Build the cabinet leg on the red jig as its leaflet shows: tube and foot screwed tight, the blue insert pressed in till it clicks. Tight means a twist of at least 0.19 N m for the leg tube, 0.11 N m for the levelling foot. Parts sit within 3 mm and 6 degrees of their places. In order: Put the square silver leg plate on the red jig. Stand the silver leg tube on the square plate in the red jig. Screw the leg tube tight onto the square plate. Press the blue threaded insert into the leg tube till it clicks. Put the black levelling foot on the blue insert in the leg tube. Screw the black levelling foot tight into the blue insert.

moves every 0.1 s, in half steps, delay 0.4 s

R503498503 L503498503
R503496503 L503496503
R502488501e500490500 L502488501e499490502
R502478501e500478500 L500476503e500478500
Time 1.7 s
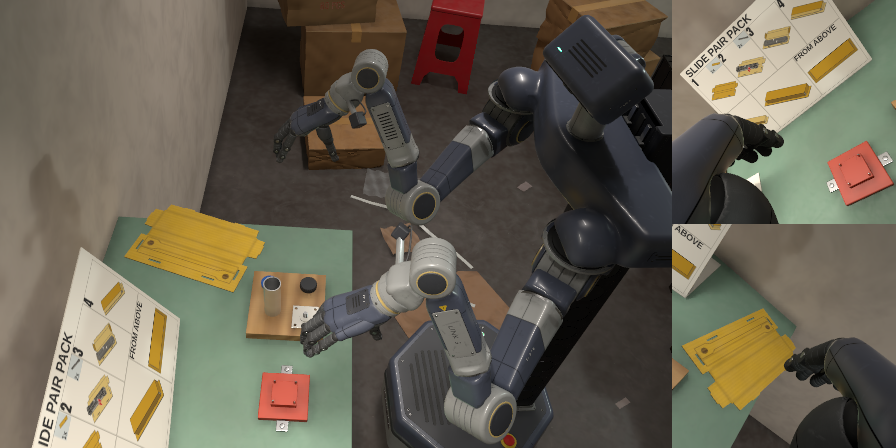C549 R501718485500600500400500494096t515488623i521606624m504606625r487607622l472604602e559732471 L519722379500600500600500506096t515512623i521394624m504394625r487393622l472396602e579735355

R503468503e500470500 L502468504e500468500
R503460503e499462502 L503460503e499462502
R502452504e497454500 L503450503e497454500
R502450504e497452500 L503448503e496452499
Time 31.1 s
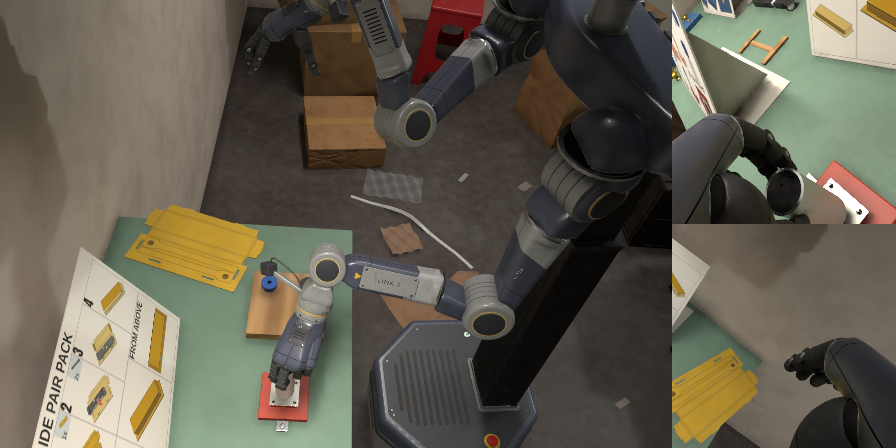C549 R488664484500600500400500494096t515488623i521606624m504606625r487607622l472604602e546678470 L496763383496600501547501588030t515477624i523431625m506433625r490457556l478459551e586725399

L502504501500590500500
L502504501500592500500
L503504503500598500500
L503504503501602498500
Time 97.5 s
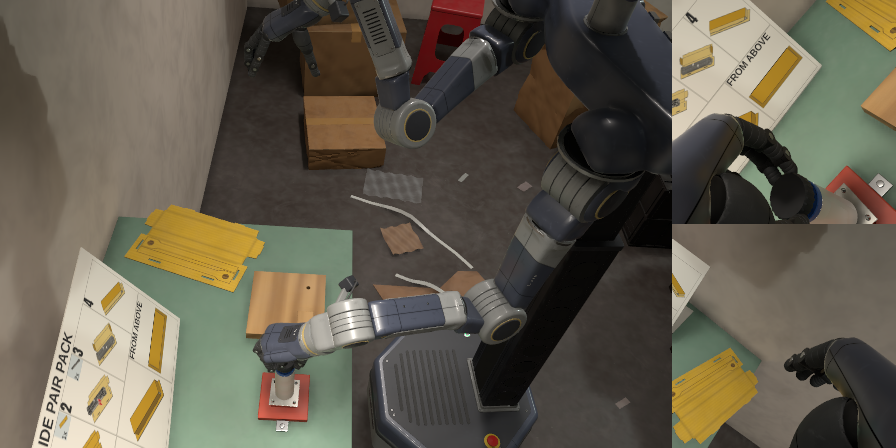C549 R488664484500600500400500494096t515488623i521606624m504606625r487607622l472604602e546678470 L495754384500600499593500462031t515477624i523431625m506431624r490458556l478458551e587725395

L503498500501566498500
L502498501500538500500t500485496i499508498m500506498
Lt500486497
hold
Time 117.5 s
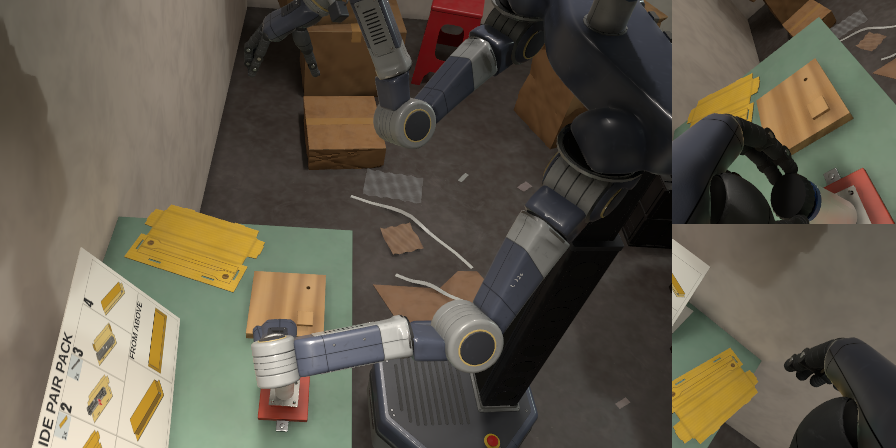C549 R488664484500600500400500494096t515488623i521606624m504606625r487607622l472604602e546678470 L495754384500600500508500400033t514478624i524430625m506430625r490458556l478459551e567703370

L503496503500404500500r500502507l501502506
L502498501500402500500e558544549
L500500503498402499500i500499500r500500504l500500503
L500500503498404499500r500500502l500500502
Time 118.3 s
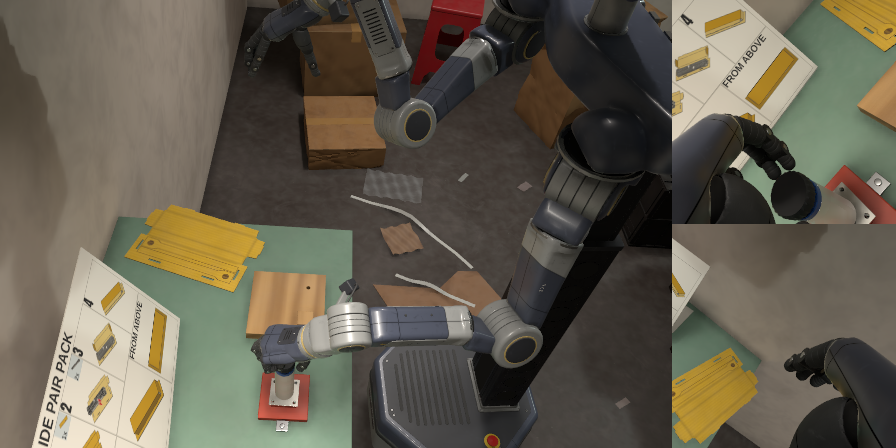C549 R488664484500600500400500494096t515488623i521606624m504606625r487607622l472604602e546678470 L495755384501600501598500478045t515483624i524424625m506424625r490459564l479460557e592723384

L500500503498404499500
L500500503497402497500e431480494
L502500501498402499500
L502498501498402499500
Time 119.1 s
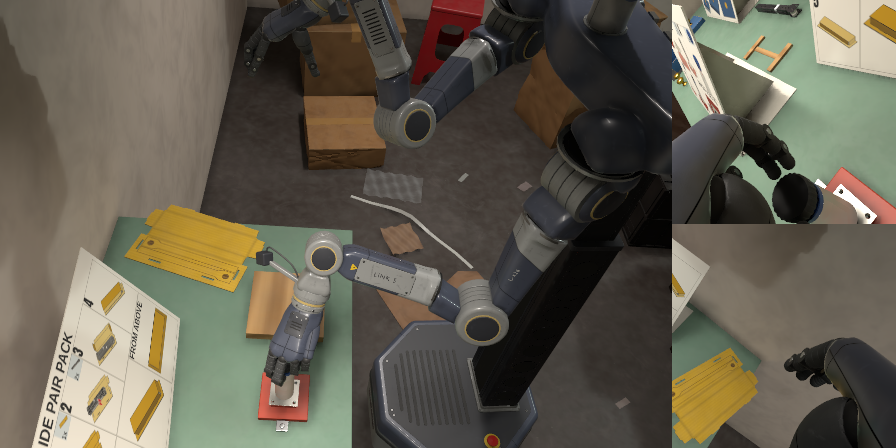C549 R488664484500600500400500494096t515488623i521606624m504606625r487607622l472604602e546678470 L495755383499600501529500596045t515483624i524423625m506424625r490459566l479460559e582723394

L503498505501442498500
L505498504500466500500
hold
hold
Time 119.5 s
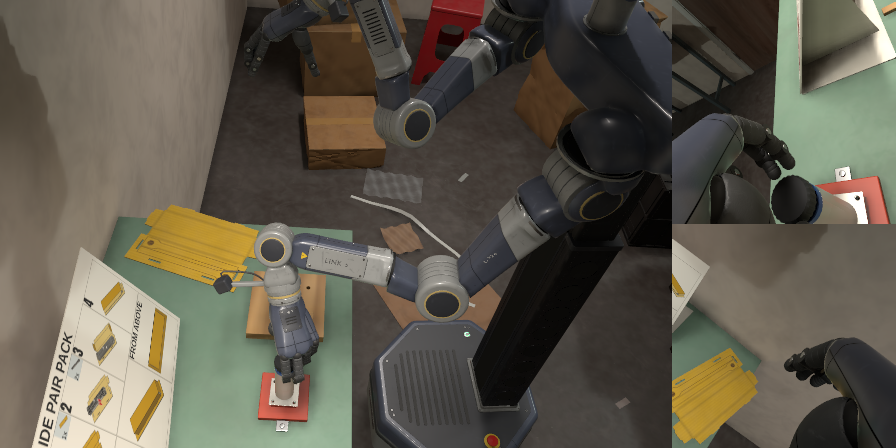C549 R488664484500600500400500494096t515488623i521606624m504606625r487607622l472604602e546678470 L495755383500600500458500591045t515483624i524423625m506424625r490459566l479460559e563714400

hold
hold
hold
L501498498
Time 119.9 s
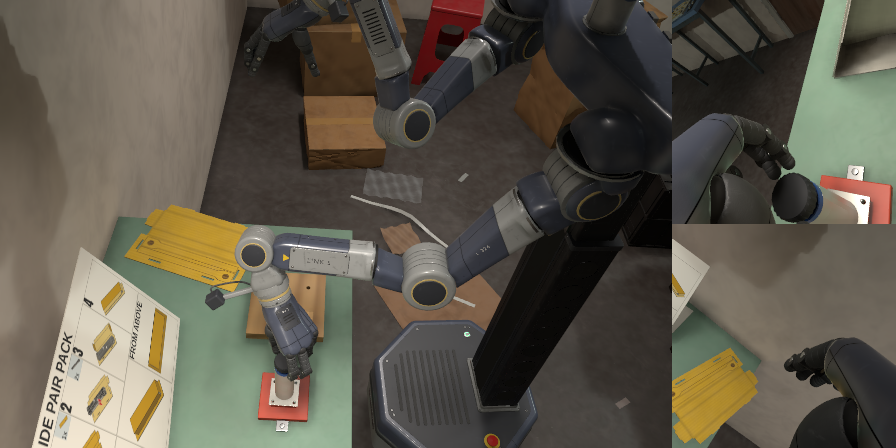C549 R488664484500600500400500494096t515488623i521606624m504606625r487607622l472604602e546678470 L495755384500600500439500579045t515483624i524423625m506424625r490459566l479460559e556709402

hold
hold
hold
Lt500495500i500504500m500504500
hold
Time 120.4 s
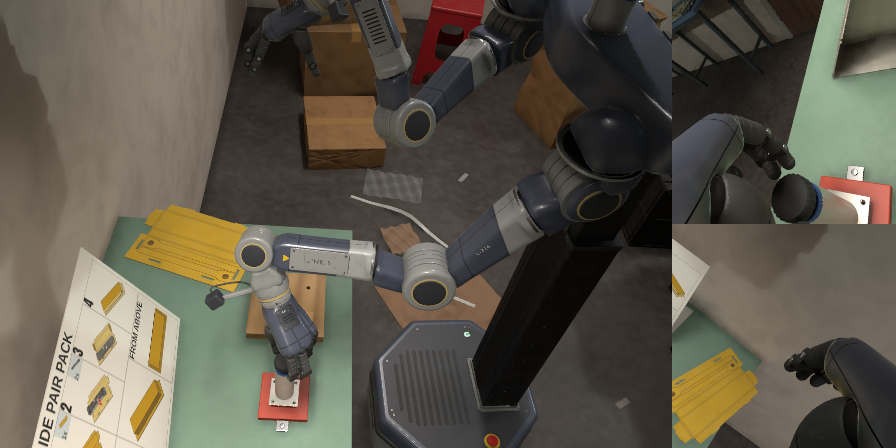C549 R488664485500600500400500494096t515488623i521606624m504606625r487607622l472604602e546678470 L495755383500600500440500580045t515483624i524423625m506424625r490459566l479460559e556709402

L502498501500502500500i500504500
Lt500501500i500504500m500504500
L504498501500504500500i500504500
L504498501500510500500i500504500m500504500
L503498500500530500500t500491499i499502500r500500499e520514486
L503500500500554500500t501477495i499507498m500507497r500500497l500500498
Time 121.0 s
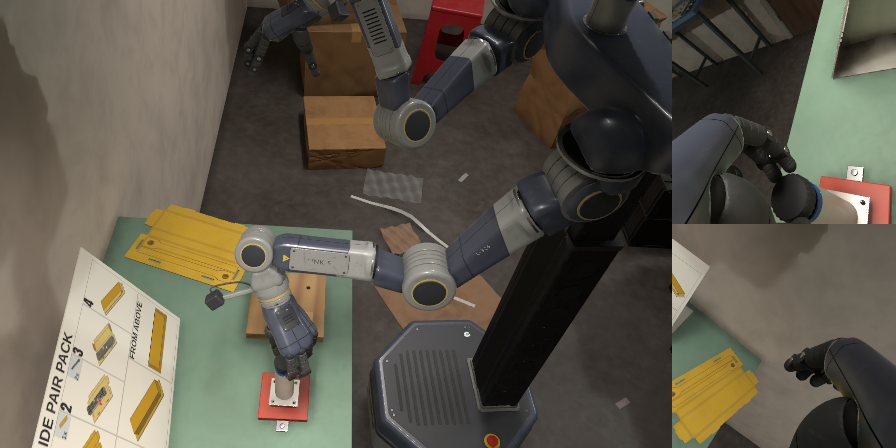C549 R488664485500600500400500494096t515488623i521606624m504606625r487607622l472604602e546678470 L495755384500600500440500580038t515480624i524427625m506427625r490459566l479460559e556709402

L503500500500580500500t503465489i498514496m500513495
L503500500502598501500i498516495m500514494r500500497l501500497
L503500500500604503500t502470490m500515495r500500497
L502500501499606502500t501473491i498515496m499514495l501499498
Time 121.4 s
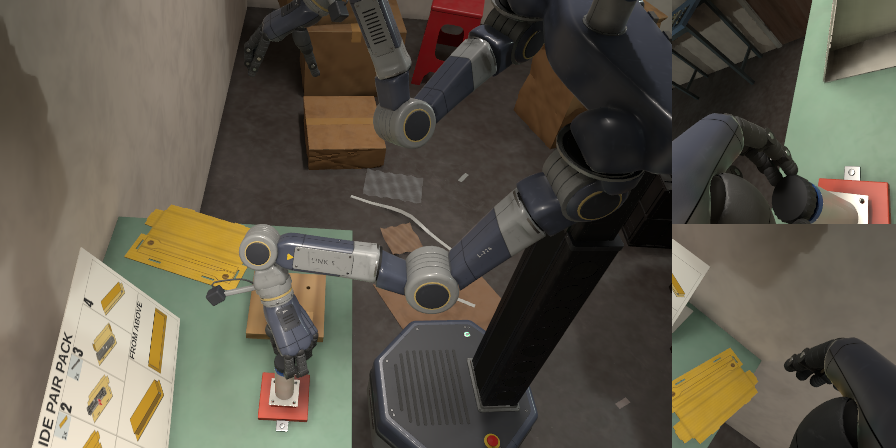C549 R488664485500600500400500494096t515488623i521606624m504606625r487607622l472604602e546678470 L495754383500600500450500587035t515481624i524431625m506431625r490459566l479460559e559711400

L502500501500606500500t500476493i499513497m499512496r500500497l500500498e584530485
L502500501500604500500t500479494i499510498m500509497l500500498
L502500501499604502500t500482496i499508499m501508498r499500497l500500498
L502500501500602503500t499487497i499506499m501506499l500499498
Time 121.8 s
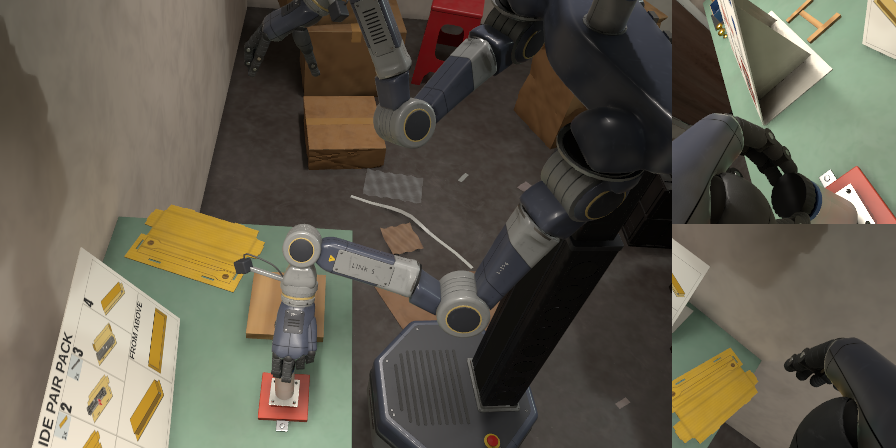C549 R488664485500600500400500494096t515488623i521606624m504606625r487607622l472604602e546678470 L495754383500600501517499599030t516476624i523431625m506431624r490459562l479460556e576721395

L503500500502600501500t499488498m500505499r500499497l500499498
L503502500502600501500t499491498i499504499m500504499r500499498l500499498e502490460
L503502500502602501500t499492499i499505499
L503500500500604500500t499492498r500499499l500499499
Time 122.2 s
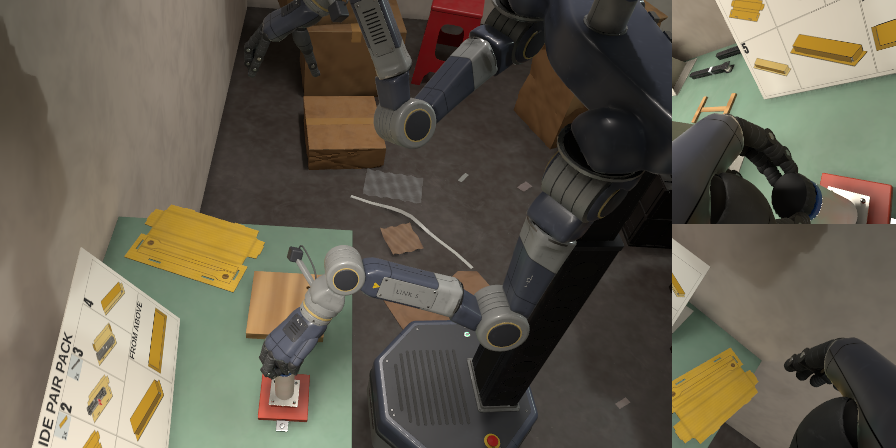C549 R488664484500600500400500494096t515488623i521606624m504606625r487607622l472604602e546678470 L495754384501600500583499556030t516476624i524431625m506431625r490460559l479460554e592726393

L503500500500606500500t499491498m500506498
L503502500501606498500r500498499
L503500500501606498500t500489498i499506499
L503500500501606498500t500487497i499507498m500507498
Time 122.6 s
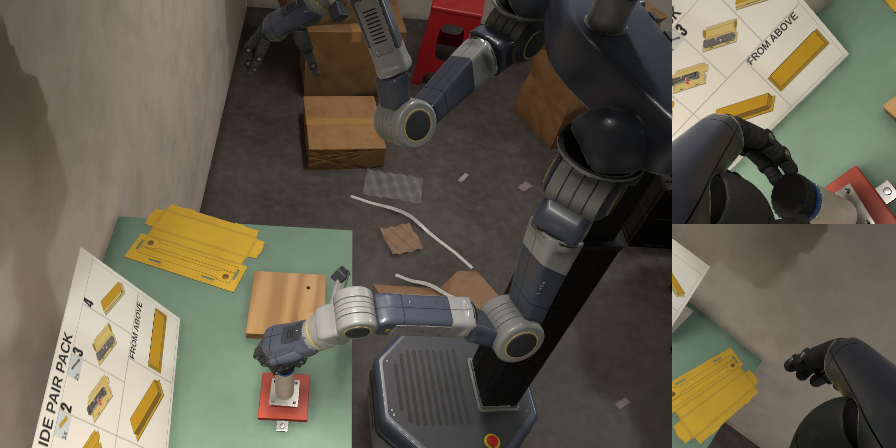C549 R488664484500600500400500494096t515488623i521606624m504606625r487607622l472604602e546678470 L495754384500600500598500482032t515477624i524430625m506431625r490459557l478459551e594724386

L503500500503588500500
L503498500501564498500
L504498501501538498500t500486497i499508499
Lt501485496i499508498m500508497
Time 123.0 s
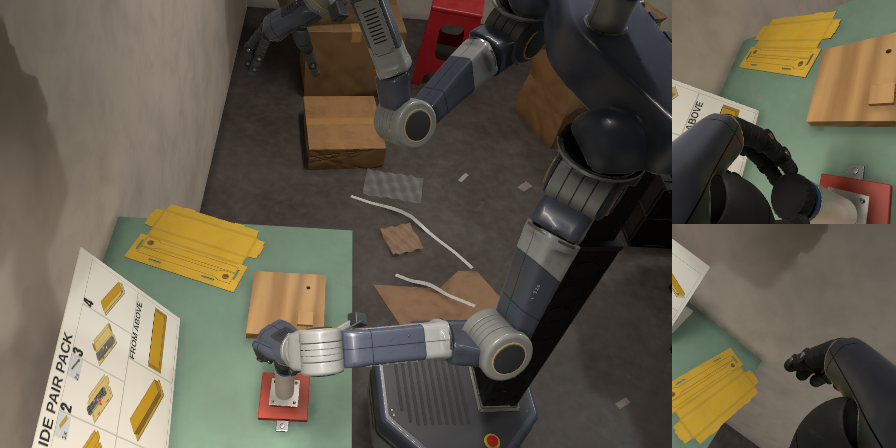C549 R488664484500600500400500494096t515488623i521606624m504606625r487607622l472604602e546678470 L495755384500600499554499416032t515477624i523431625m506431625r490457556l478458551e581714373

hold
Lt501486497
Lt501485497
Lt501484496
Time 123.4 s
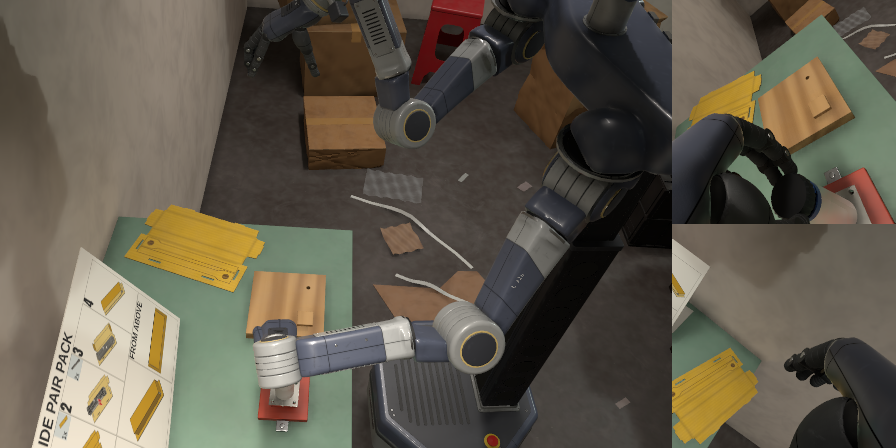C549 R488664484500600500400500494096t515488623i521606624m504606625r487607622l472604602e546678470 L495755384500600501506501400031t515477624i523431625m506431625r490457556l478458551e568703370

Lt500490498i500505499m500505499
Lt500498500i500501500m500501500
L502500501499492502500t500501500i500499500m500499500
L502500501499474502500t500503500i500497500m500497500
L503500503498452499500t500503500i500496500m500496500
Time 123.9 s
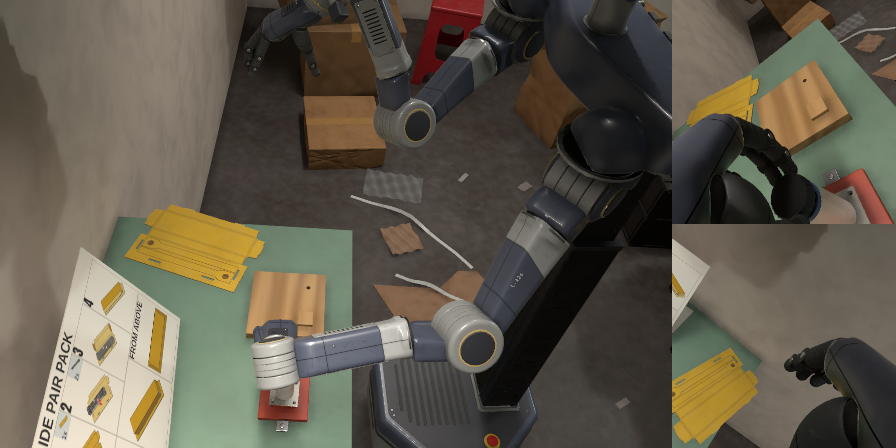C549 R488664484500600500400500494096t515488623i521606624m504606625r487607622l472604602e546678470 L495755384500600501506501400031t515477624i523431625m506431624r490457556l478458551e567703370

L503500500498424499500t500505500i500495500m500495500r500501501l500501501e565548510
L502498501500404500500i500495500m500496500r500501502
L502496504502398501500t500502500m500497500r500502506l501502505
L502496504500396500500r500501504l500501503
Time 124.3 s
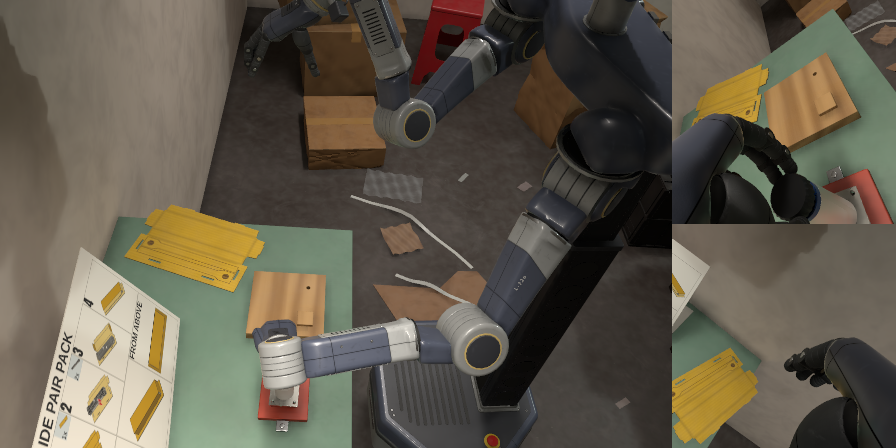C549 R488664484500600500400500494096t515488623i521606624m504606625r487607622l472604602e546678470 L495755384500600500520500402036t515479624i524429625m506429625r490457556l478458551e570705370

L502498501500396500500r500503504l501501506
L502498501499398502500r500501505l500501504
L502498501498400499500l501501504
L502498501498402499500l500500502
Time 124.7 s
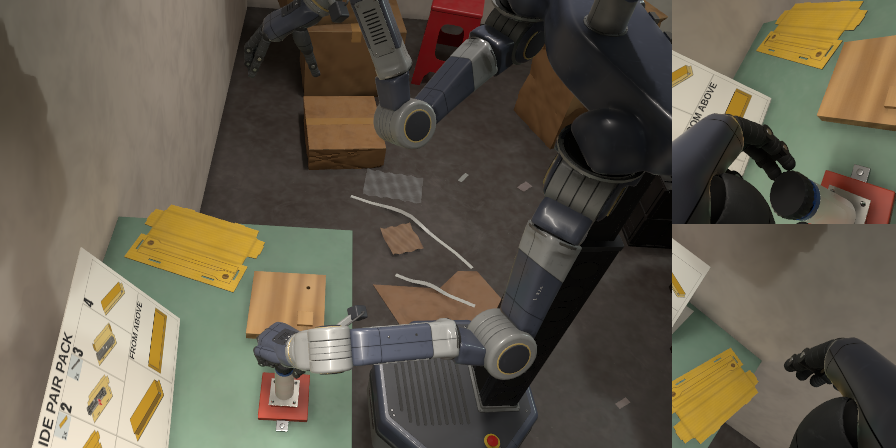C549 R488664484500600500400500494096t515488623i521606624m504606625r487607622l472604602e546678470 L495755383500600500580500440045t515483624i524423625m506424625r490459560l478460554e586718376

L502500501498402499500
L502500504498400499500r500500501
L502500504498398499500e449486498
L502500501498396499500
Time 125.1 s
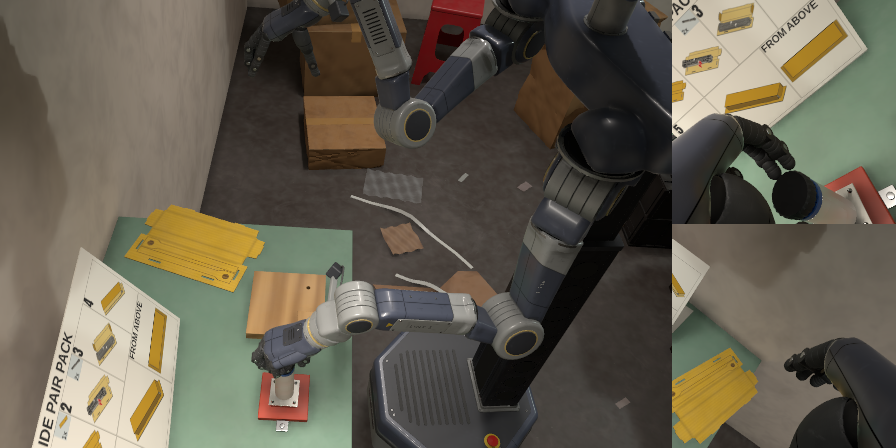C549 R488664485500600500400500494096t515488623i521606624m504606625r487607622l472604602e546678470 L495755383500600501600500504045t515483624i524423625m506424625r490460564l479461558e595725389

L503500500498396499500
L502498501497396497500
L502496504498396496500
L503496505500402497500
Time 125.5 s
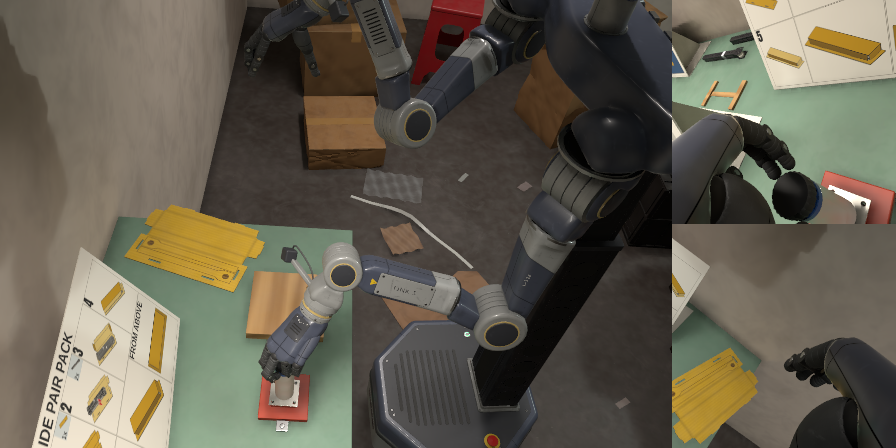C549 R488664484500600500400500494096t515488623i521606624m504606625r487607622l472604602e546678470 L495755383499600501562499579045t515483624i524423625m506424625r490460566l479461559e590725393

L503496505500420497500
L505498504500444500500
L503498503500472500500
hold
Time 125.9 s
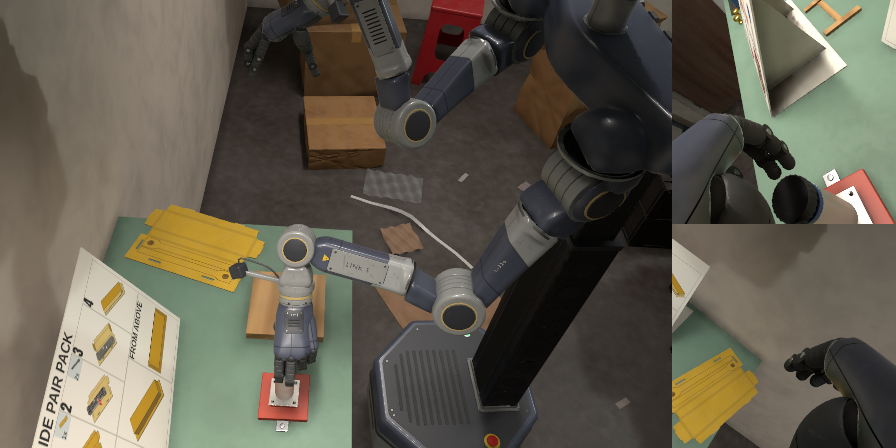C549 R488664484500600500400500494096t515488623i521606624m504606625r487607622l472604602e546678470 L495755383499600500487500599045t515483624i524423625m506424625r490460566l479461559e571718396

hold
hold
Lt500495500i500505500m500504500
Li500510500
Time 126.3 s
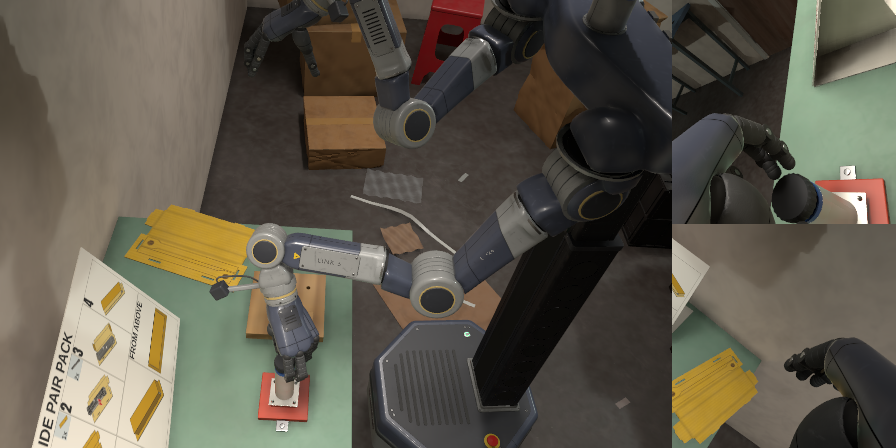C549 R488664485500600500400500494096t515488623i521606624m504606625r487607622l472604602e547678470 L495755384500600500454500589045t515483624i524423625m506424625r490460566l479461559e560712400

L503498500500502500500t500495500i500505500m500504500
Lt500501500i500505500m500504500
L503498500500504500500t500501500i499500500m500504500
L502498501500510500500m500504500
L502498501500530500500t501491498i499503499m500502499e520514486
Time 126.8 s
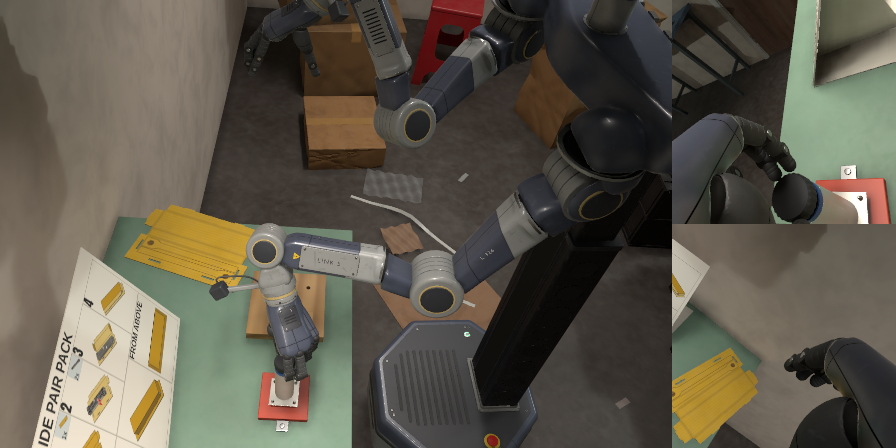C549 R488664484500600500400500494096t515488623i521606624m504606625r487607622l472604602e547678470 L495755384500600500454500589038t515480624i524428625m506426625r490460566l479461559e560711400

L503498500499554502500t502477494i499511497m500507497r500500498l500500498
L503500500500580500500t503465488i499517495m500513494r500500497l501500497
L502500501500598500500t503465488i498518495m499515494
L502500501500604500500i498519494r500500497l501499497
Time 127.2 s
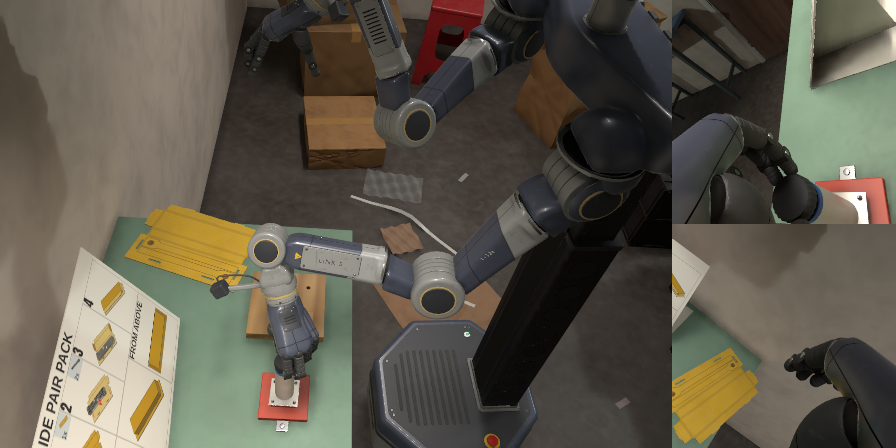C549 R488664484500600500400500494096t515488623i521606624m504606625r487607622l472604602e546678470 L495755383500600500458500591036t515481625i523430625m506431625r490460566l479461559e561712400

L502500501500604500500t503468489i498518495r500500497e585530483
L502500501502606501500t503471490i498517495m500513495l500500498
L502500501502606501500t502474492i498515496m501511496r500500497l500500498
L503500503499602502500t502477494i498512497m501509497l500500498
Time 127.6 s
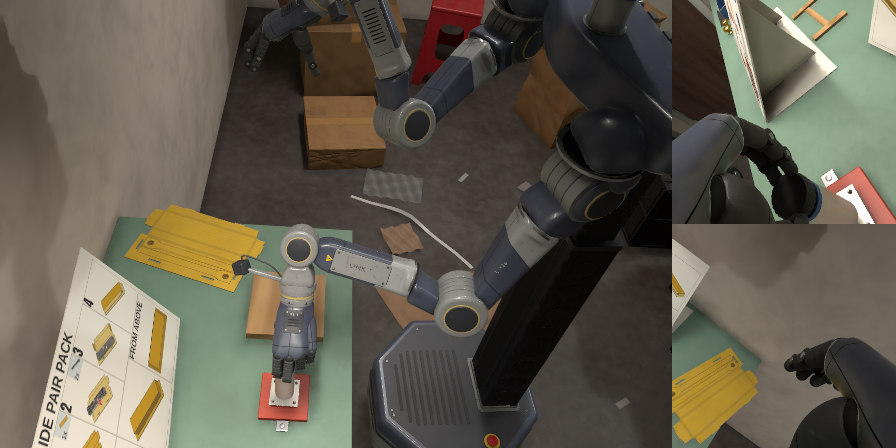C549 R488664485500600500400500494096t515488623i521606624m504606625r487607622l472604602e546678470 L495755383500600500514500599030t515476624i524431625m506432624r491460563l479461557e575720395

L503500503499600502500t501481495i498510498m500508498r500499497l500499498
L502500501502600501500t501483496m500507498l500499498e504490461
L502500501503602500500t501485496i498510497m500506498
L503500500501604498500t501486497i499510498r499499499l500499498
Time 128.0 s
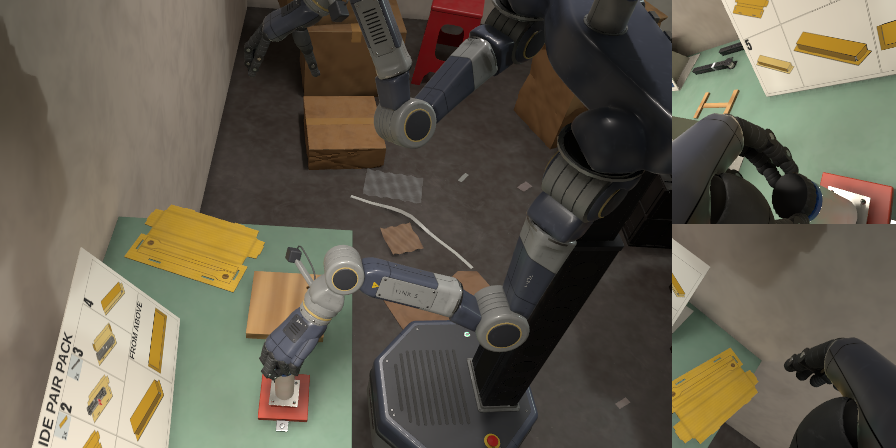C549 R488664484500600500400500494096t515488623i521606624m504606625r487607622l472604602e546678470 L495755383501600500581499558030t515476624i524432625m506432624r491460560l479460554e592726393

L503500500501604498500t501485496r499499499
L504500501503598500500t501482495i499511497m500507497
L503500503503590500500t501481495r500499499
L504500501501578498500m500508498r500498499
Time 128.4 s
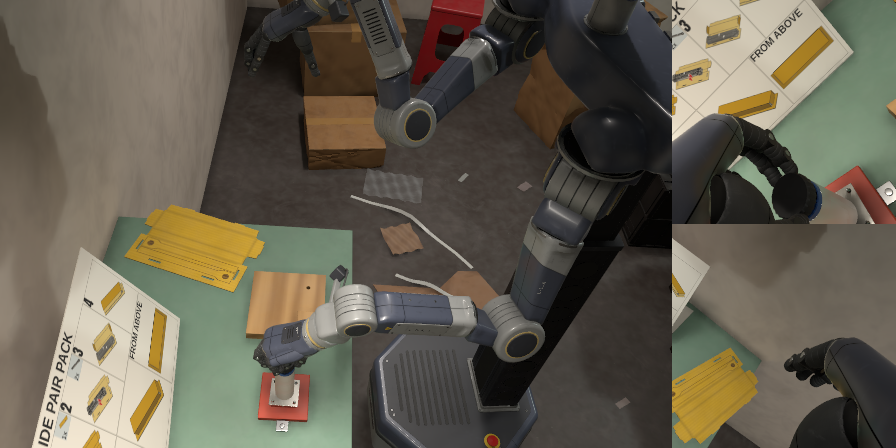C549 R488664484500600500400500494096t515488623i521606624m504606625r487607622l472604602e546678470 L495755384500600499599500485031t515477624i523431625m506432625r491459558l479459552e594724386

L504498501501566498500t501479495i498512497m500508498
L504498501501556498500t501478494m500509497
L503500503500548500500
L503500503500542500500t499479494
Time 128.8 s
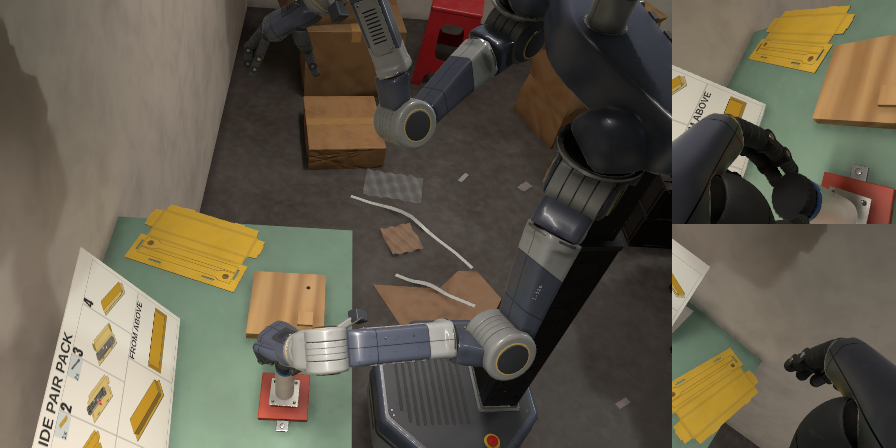C549 R488664484500600500400500494096t515488623i521606624m504606625r487607622l472604602e546678470 L495755384499600500562500422030t515477624i524431625m506432624r490458556l478458551e583715373

L504500501498534499500
L504500501498522499500
Lt497480494
hold
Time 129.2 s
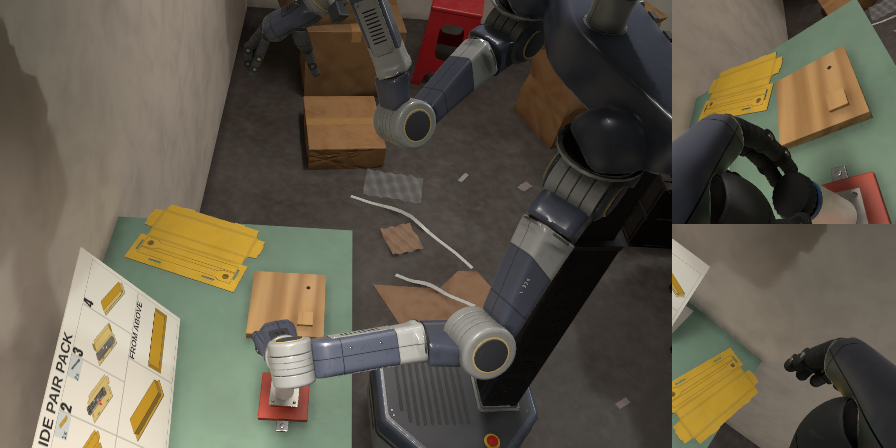C549 R488664484500600500400500494096t515488623i521606624m504606625r487607622l472604602e546678470 L495755384499600500522500403030t517477624i523431625m506432624r490457556l478458550e572707370

hold
L503500500500512500500t496480494i499513496
L502500501500526500500
L503500503498530499500
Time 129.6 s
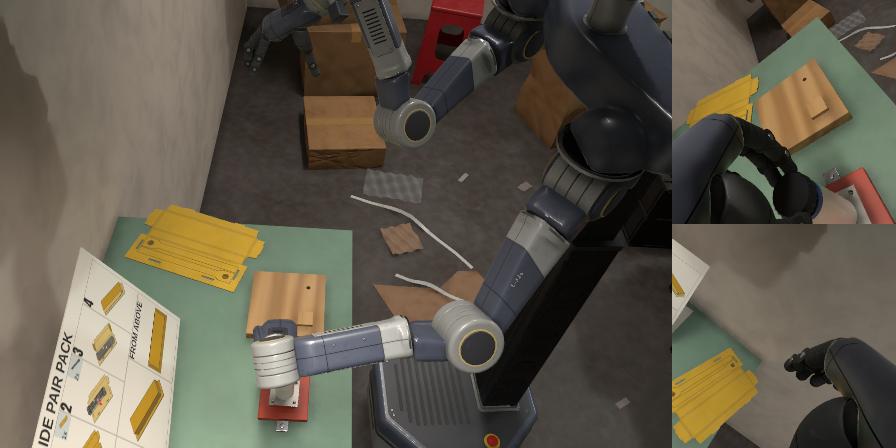C549 R488664485500600500400500494096t515488623i521606624m504606625r487607622l472604602e546678470 L495755384500600500505500400030t518477624i523431625m506432624r490457556l478458550e568703369

L503500503498532499500t495479494i499514496
L504500501500532500500
L504500501500530500500t492477493m501508498
L504500501498520499500
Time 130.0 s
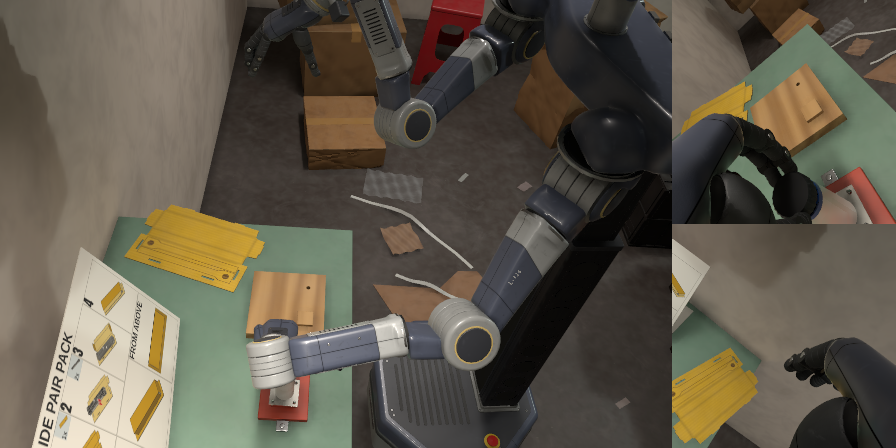C549 R488664484500600500400500494096t515488623i521606624m504606625r487607622l472604602e546678470 L495755384499600501496501400030t518477624i523431625m506432624r490457556l478458550e565701370

L504500501
Lt491478493
hold
Lt495484496i499510498m501507498
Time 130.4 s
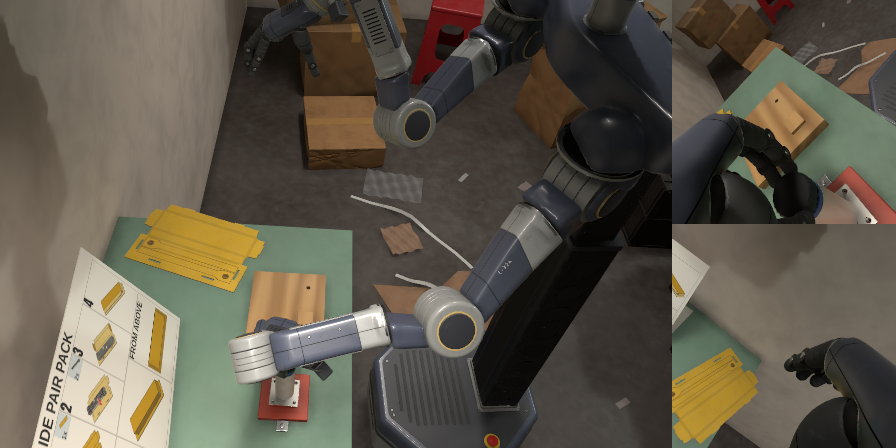C549 R488664485500600500400500494096t515488623i521606624m504606625r487607622l472604602e546678470 L495755384500600501474501403030t520477624i524431625m505432624r490457556l478458550e558695372

L504498501499498502500t498494499i499503499m500502499
L504498501499496502500t501501500i500499500m500499500
L502498501500494500500t501502500i500498500m500498500
L503494503500494500500t501503500i500497500m500497500
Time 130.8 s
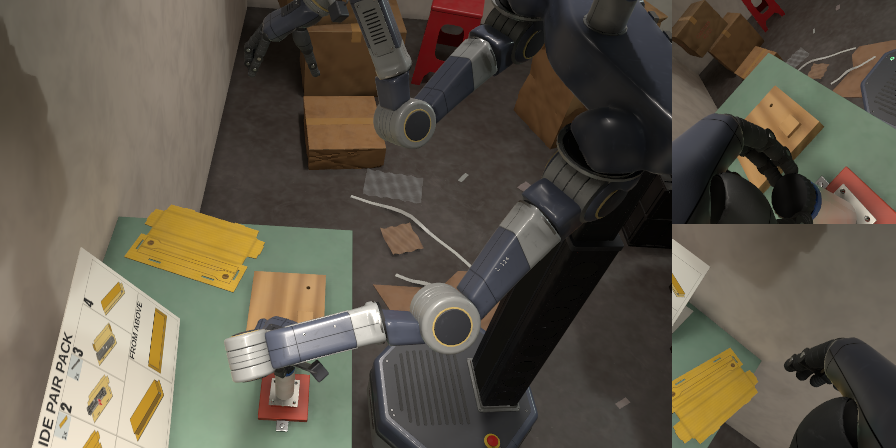C549 R488664484500600500400500494096t515488623i521606624m504606625r487607622l472604602e546678470 L495755384500600501471501404030t518476624i524432625m506432625r490457556l478458550e557695372

L503486503t500504500i500496500m500496500
L503476503498498499500t499511500i500488500m500486500r500502504l500502504e503490490
L505458504500490500500t498512500i500487500m500486500r500501503l500501503e513496482
L510446503500478500500t497509500r500502507l501502506
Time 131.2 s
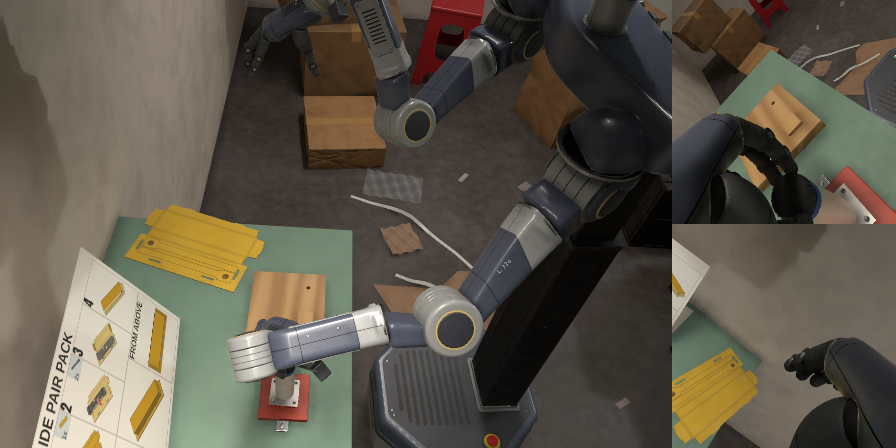C549 R488664484500600500400500494096t515488623i521606624m504606625r487607622l472604602e546678470 L495755384500600501475501403034t518478624i524430625m506430625r490457556l478458550e558696372

L525438508500464500500m500496500r500500504l500501503
L542436512500454500500r500500504
L561446515500448500500r500500502l500500502
L571462518500446500500r500500502
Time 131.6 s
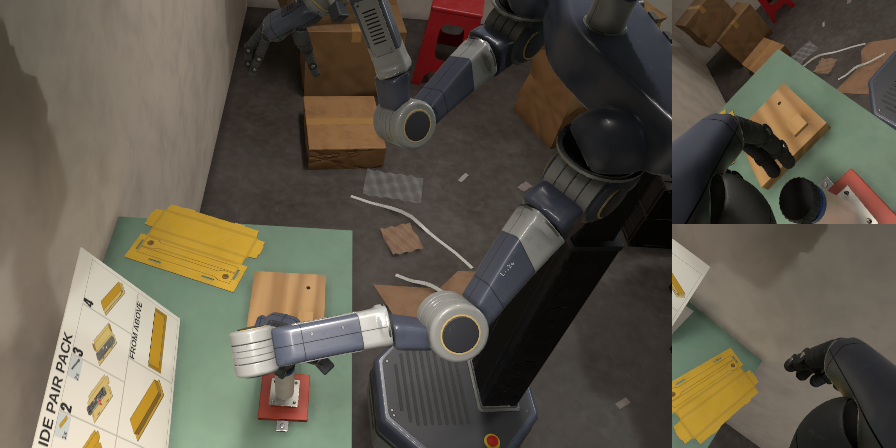C549 R488664484500600500400500494096t515488623i521606624m504606625r487607622l472604602e546678470 L495749384500600500479500402054t518487624i524419625m506418625r490458559l478460553e561696369

L565478519500448500500
L554488517501454498500r500500502l500500502
L539494512501462498500r500501501
L525496508500472500500r500501501
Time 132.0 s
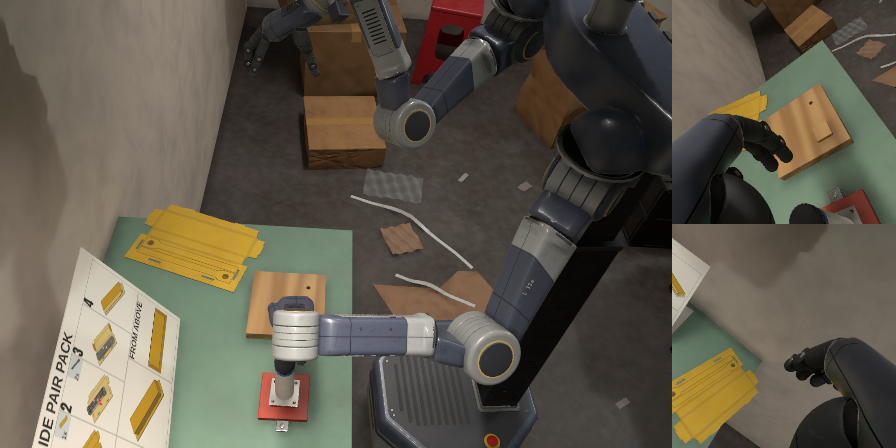C549 R488664484500600500400500494096t515488623i521606624m504606625r487607622l472604602e546678470 L504737385500600500512500401062t515492624i524415625m506414625r490459563l478461556e576706366

L512498505500486500500l501500501
hold
hold
hold
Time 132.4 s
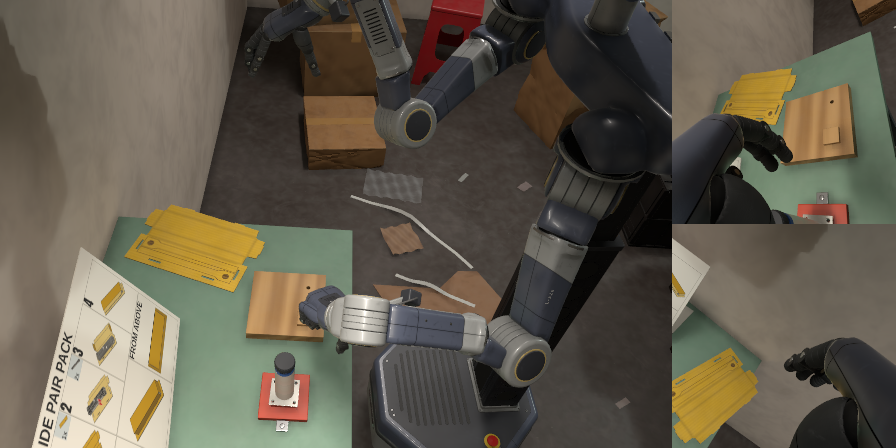C549 R488664484500600500400500494096t515488623i521606624m504606625r487607622l472604602e546678470 L516733388500600500546500411062t515492624i524415625m506414625r490459565l478461559e592717373

L503498503
hold
hold
hold
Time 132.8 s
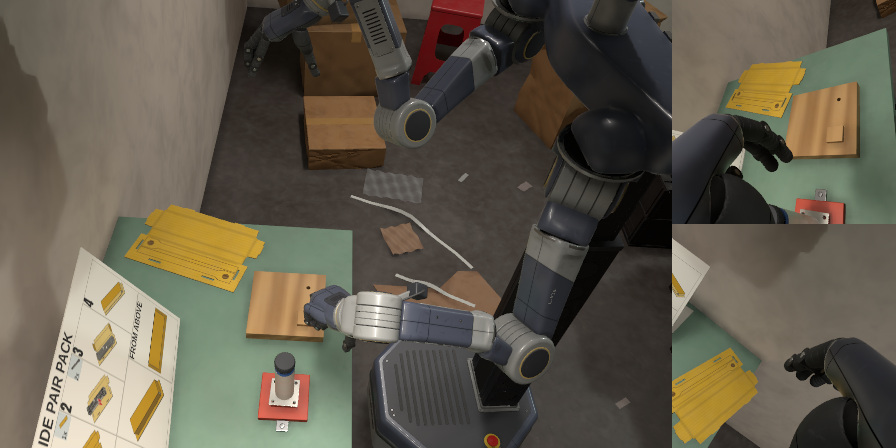C549 R488664484500600500400500494096t515488623i521606624m504606625r487607622l472604602e546678470 L517733389500600500552500415062t515492624i524415625m506414625r490460566l479461560e594719374

hold
hold
hold
hold
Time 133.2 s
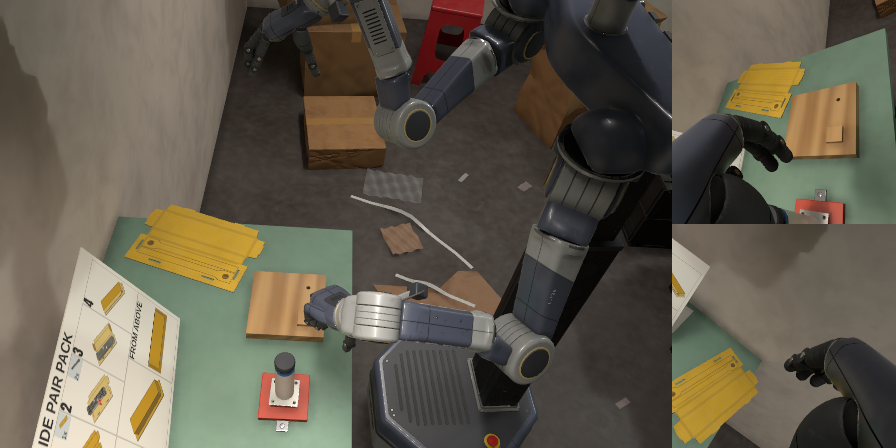C549 R488664484500600500400500494096t515488623i521606624m504606625r487607622l472604602e546678470 L517733389500600500552500414062t515492624i524415625m506414625r490460566l479461560e593719374

hold
hold
hold
hold
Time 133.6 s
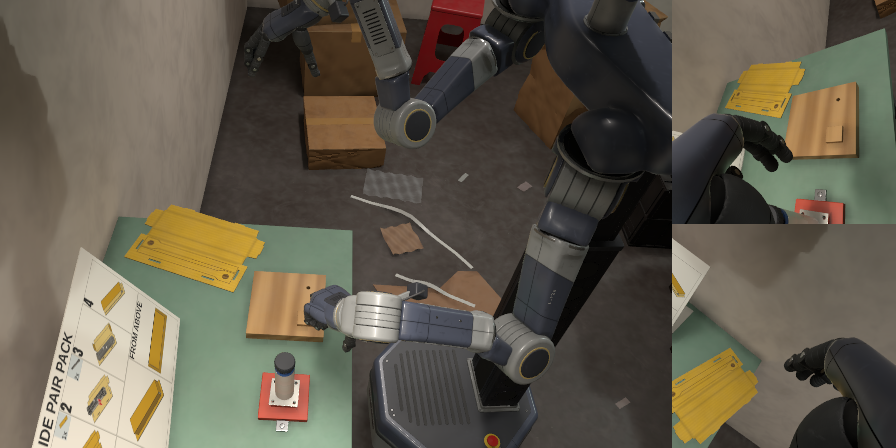C549 R488664484500600500400500494096t515488623i521606624m504606625r487607622l472604602e546678470 L517733389500600500552500414062t515492624i524415625m506414625r490460566l479461560e593719374

done
